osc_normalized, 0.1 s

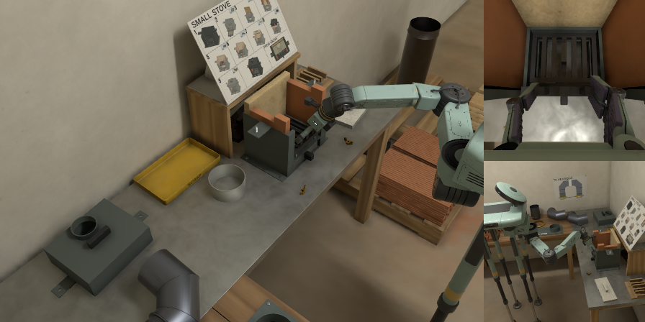R 766 -75 128, 50 0 -87, 0 -100 0, 85. Base. Camera 81 1020 1266, 48 -52 -71, -76 -65 -4

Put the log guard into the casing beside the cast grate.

[0.004, 0.001, -0.033, 0.000, 0.000, 0.000, -0.27, 0.000, 0.000, 0.000]
